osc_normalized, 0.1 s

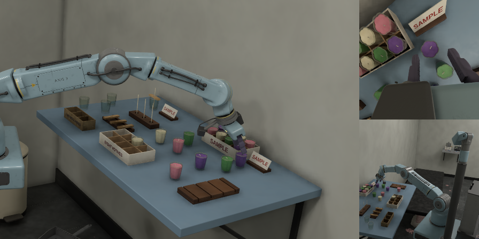R 841 -155 78, 47 -1 -88, -2 -100 0, 53. Base. Camera 20 -1760 806, 34 87 -35, 94 -32 11

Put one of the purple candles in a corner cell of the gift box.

[0.018, 0.003, -0.037, 0.000, 0.000, 0.000, -0.39, 0.000, 0.000, 0.000]
